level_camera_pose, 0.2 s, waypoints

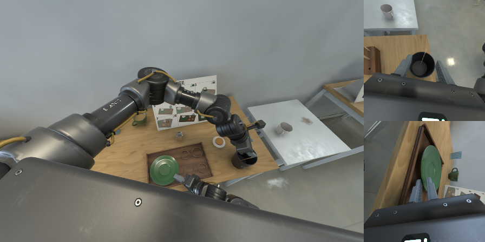R -23 670 125, -75 50 44, -43 -86 26, 13. L 312 512 220, 69 72 -9, -12 0 -99, 61. Base. Head 11 54. Camera 1565, 0 81 58, 100 0 0
R494667281425550544457414526013 L578628305569572491488500401061 B500500500 E500500

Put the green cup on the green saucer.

R497663279 L564630307566575499498500400101
